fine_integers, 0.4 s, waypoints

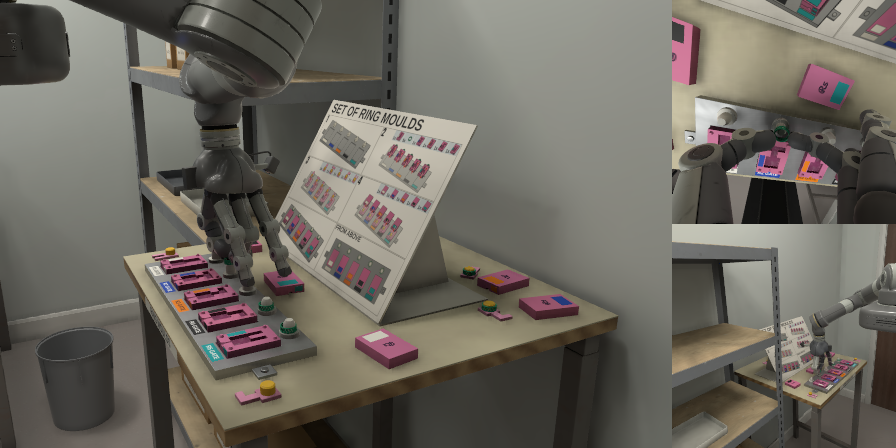R 380 75 45, 1 -7 -100, 19 -98 7, 14, tips 0 -22 158, 30 105 172, 0 15 161, -30 100 173. Base. Camera 95 -827 376, 45 85 -28, 89 -46 0
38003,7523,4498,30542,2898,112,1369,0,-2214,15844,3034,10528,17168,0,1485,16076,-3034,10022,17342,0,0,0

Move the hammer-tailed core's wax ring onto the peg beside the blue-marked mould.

37968,7524,2944,30538,2906,109,0,0,-1912,15655,3034,10552,17155,0,970,15760,-3034,10053,17326,-18,-1,0
